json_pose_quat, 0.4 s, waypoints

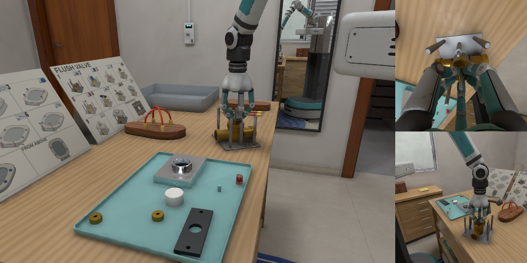R 611 -49 98, 0 0 -100, -99 -14 0, 22, tips 0 -18 145, 19 -6 146, 12 15 145, -12 16 146, -19 -7 146. Base. Camera -31 593 372, 75 -56 -35, -60 -80 -1
{"arm": {"position": [0.611, -0.049, 0.098], "rotation": [0.001, 0.754, -0.657, -0.001], "gripper": 0.022, "thumb": [0.000, -0.018, 0.145], "index": [0.019, -0.006, 0.146], "middle": [0.012, 0.015, 0.145], "ring": [-0.012, 0.016, 0.146], "little": [-0.019, -0.007, 0.146]}, "base": [0.000, 0.000, 0.000]}

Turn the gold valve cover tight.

{"arm": {"position": [0.611, -0.050, 0.102], "rotation": [0.000, 0.919, -0.395, 0.000], "gripper": 0.038, "thumb": [0.000, -0.027, 0.146], "index": [0.025, -0.008, 0.146], "middle": [0.016, 0.021, 0.147], "ring": [-0.016, 0.022, 0.146], "little": [-0.026, -0.008, 0.146]}}
